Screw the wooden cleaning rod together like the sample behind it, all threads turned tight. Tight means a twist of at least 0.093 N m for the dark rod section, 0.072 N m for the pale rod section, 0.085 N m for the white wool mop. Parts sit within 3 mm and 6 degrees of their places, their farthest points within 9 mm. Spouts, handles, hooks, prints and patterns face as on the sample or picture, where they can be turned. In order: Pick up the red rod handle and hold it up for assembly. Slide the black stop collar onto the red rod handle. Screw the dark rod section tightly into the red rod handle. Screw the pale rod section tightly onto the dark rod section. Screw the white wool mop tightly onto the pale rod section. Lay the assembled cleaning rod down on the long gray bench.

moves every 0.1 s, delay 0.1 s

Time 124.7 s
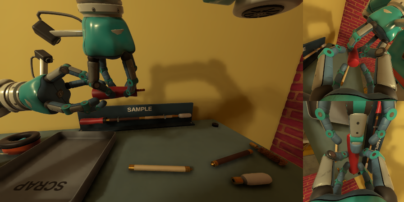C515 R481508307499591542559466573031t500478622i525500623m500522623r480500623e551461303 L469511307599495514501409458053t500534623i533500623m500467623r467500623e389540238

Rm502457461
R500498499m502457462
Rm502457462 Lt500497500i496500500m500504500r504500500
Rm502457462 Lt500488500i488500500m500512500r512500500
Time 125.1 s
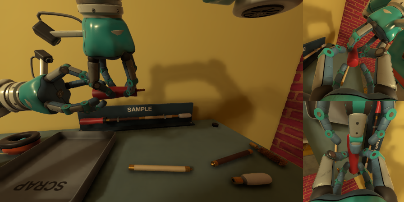C515 R481508308499590543560466573031t500478622i525500623m500522623r480500623e551461303 L469511307599495514501409458053t500534623i533500623m500467623r467500623e389540238

R500499499m502457461 Lt500488500i487500500m500513500r513500500
Rt501531480m502457461 Lt500488500i487500500m500513500r513500500
Rm502457461 Lt500488500i487500500m500513500r513500500
Rm503457461r540501463 Lt500488500i488500500m500501499r508500500
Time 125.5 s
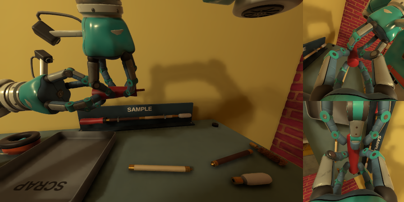C515 R481508308499590543560466573031t500478622i525500623m500522623r480500623e551461303 L469511307599495514502409458029t500520623i520500624m500478624r479500624e389540238

Rm503457461r540501463 Lt500495496i490500494m500514493r513500493
Rm503457461r540501463 Lt500484488i473500480m500532478r531500478
Ri455501460m503457461r540501463 Lt500480483i467500471m500540471r537500470
Ri455501460m503457461r540501463 Lt500481486i469500475m500538473r536500473
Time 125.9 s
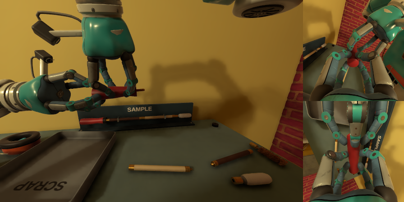C515 R481508308499590543559466573031t500478622i525500623m500522623r480500623e551461303 L469511307599495514502409458022t500514621i515500623m500479623r481500624e389540238

Ri455501460m503457461r540501463 Li470500476
Ri455501460m503457461r540501463 Lt500480485i467500472m500541468r539500468
Rt501530480i455501460m503457461r540501463 Lt500477483i464500467m500543463r541500463
Rt501530480i455501460m503457461r540501464 Lt500475480i461500462m500545458r544500458
